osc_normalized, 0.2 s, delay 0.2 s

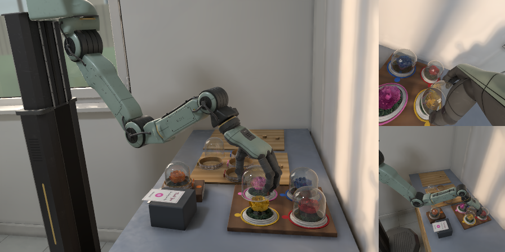R 721 -289 128, -1 1 -100, 90 -43 -1, 80, tips 20 8 149, 27 106 150, 5 108 150, -16 102 146. Base. Camera 750 -1186 550, -22 94 -27, 97 21 -8

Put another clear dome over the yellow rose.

[0.007, -0.011, -0.094, 0.000, 0.000, 0.000, -0.17, 0.000, 0.000, 0.000, 0.000, 0.000, 0.000, 0.000, 0.000, 0.000, 0.000, 0.000, 0.000, 0.000, 0.000, 0.000]
